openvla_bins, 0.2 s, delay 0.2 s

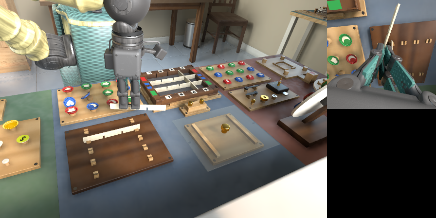R -85 -19 521, -8 79 61, 5 61 -79, 2. Camera 381, 7 -79 -61

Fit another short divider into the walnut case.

146 109 155 126 165 157 0
